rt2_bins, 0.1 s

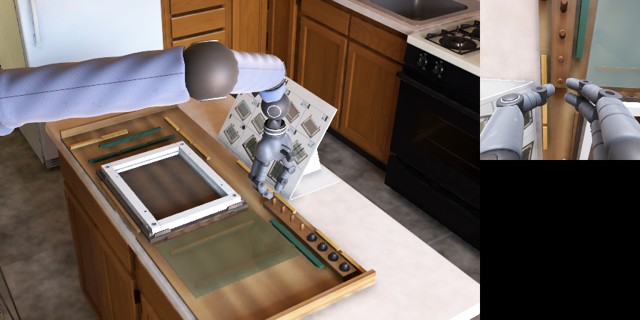R 878 -336 81, 0 0 -100, -100 6 0, 19, tips 0 -21 177, 15 20 178, -15 20 178. Base. Camera -60 -1521 1150, 48 69 -54, 82 -57 1

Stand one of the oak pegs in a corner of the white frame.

0 128 128 125 128 128 128 223 128 128 128 128 128 128 128 128 128 128 128 128
